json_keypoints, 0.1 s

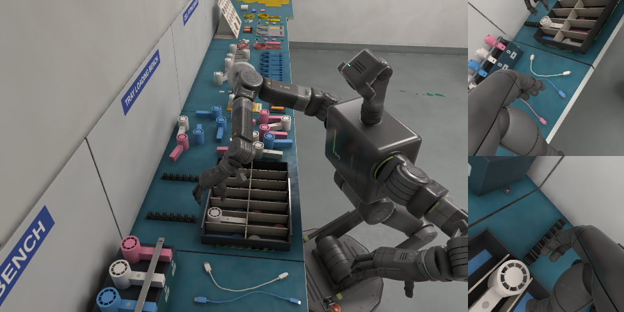R 572 -49 885, 2 1 -100, 99 -13 2, 62, tips 15 8 125, 24 85 126, 6 85 126, -10 41 62, -21 40 55. L 277 442 1030, 0 -1 -100, -62 78 -1, 96, tips 15 12 123, 21 -106 124, 4 -106 125, -13 -107 122, -28 -104 102. Base. Camera 726 725 1736, -23 -74 -64, -96 29 0
{"right": {"points": [569.1, -50.5, 1004.8, 530.8, -44.0, 884.0, 612.4, -54.8, 885.6], "thumb": [14.6, 7.9, 124.5], "index": [23.7, 85.5, 125.7], "middle": [5.7, 85.2, 125.7], "ring": [-9.8, 40.6, 61.9], "little": [-21.3, 39.7, 55.4]}, "left": {"points": [276.8, 442.2, 1149.7, 241.0, 486.9, 1029.3, 313.2, 396.2, 1030.0], "thumb": [15.0, 12.0, 123.1], "index": [21.1, -105.7, 124.2], "middle": [4.0, -106.2, 125.3], "ring": [-12.5, -106.9, 121.5], "little": [-28.1, -104.4, 102.2]}, "base": [0.0, 0.0, 0.000]}

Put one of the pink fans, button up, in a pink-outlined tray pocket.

{"right": {"points": [572.5, -116.3, 1010.7, 533.1, -114.0, 890.0, 616.3, -115.6, 891.4], "thumb": [14.7, 7.4, 124.5], "middle": [6.6, 85.4, 125.7], "ring": [-9.9, 40.6, 63.9], "little": [-21.2, 39.7, 56.9]}, "left": {"points": [276.4, 440.4, 1150.2, 240.6, 485.3, 1030.0, 312.8, 394.6, 1030.5]}}
